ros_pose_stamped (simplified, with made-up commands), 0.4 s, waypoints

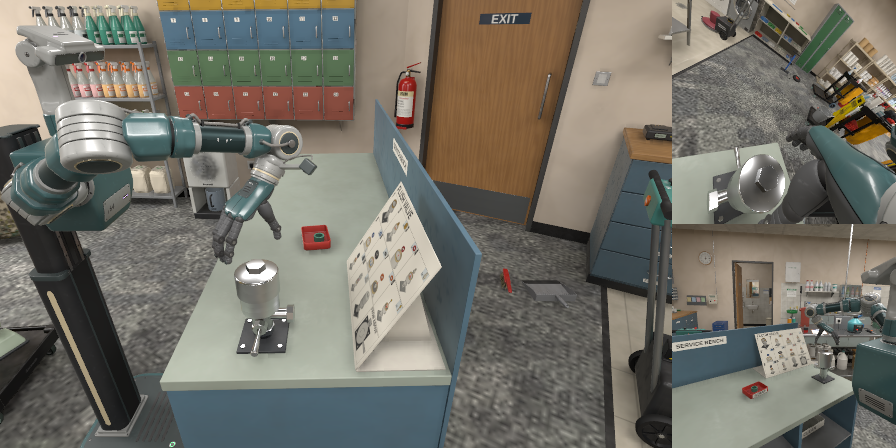R 525 -241 248, 0 -2 -100, -67 -74 2, 96, tips 15 -17 120, 21 111 121, 4 111 122, -13 112 119, -27 104 102. Base. Camera 699 -910 648, 0 89 -46, 100 0 -1
pose: {position: {x: 0.5246, y: -0.2407, z: 0.2477}, orientation: {x: 0.932, y: -0.362, z: 0.003, w: 0.009}}
gripper: {position: 0.0960}
thumb: {thumb_x: 0.0154, thumb_y: -0.0169, thumb_z: 0.1203}
index: {index_x: 0.0211, index_y: 0.1106, index_z: 0.1212}
middle: {middle_x: 0.0043, middle_y: 0.1111, middle_z: 0.1224}
ring: {ring_x: -0.0130, ring_y: 0.1117, ring_z: 0.1190}
little: {little_x: -0.0269, little_y: 0.1038, little_z: 0.1024}
base: {forward: 0.0000, left: 0.0000, turn_left: 0.000}

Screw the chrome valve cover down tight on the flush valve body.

finished: true
